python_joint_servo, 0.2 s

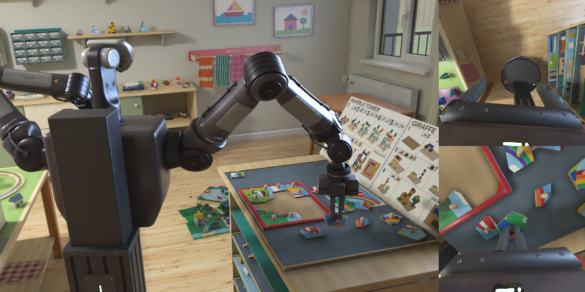R joints 27 145 -78 110 -40 33 -94, 111 -632 75, 0 0 -100, -17 -99 0, 11. L joints 162 43 -117 141 -65 51 -173, 283 138 205, 0 0 -100, 0 -100 0, 110. Torso joints 584. Base. Camera -983 -361 667, 95 6 -32, 5 -100 -4
right.servo_j([0.463, 2.528, -1.359, 1.914, -0.705, 0.580, -1.635])
right.gripper.move(0.011)
left.servo_j([2.824, 0.750, -2.041, 2.463, -1.133, 0.887, -3.014])
left.gripper.move(0.110)
torso.move(0.584)
base.move(0.000, 0.000, 0.000)

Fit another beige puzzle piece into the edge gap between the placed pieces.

right.servo_j([0.637, 2.498, -1.234, 2.051, -0.932, 0.470, -1.237])
right.gripper.move(0.000)
left.servo_j([2.826, 0.750, -2.038, 2.462, -1.134, 0.891, -3.013])
torso.move(0.583)
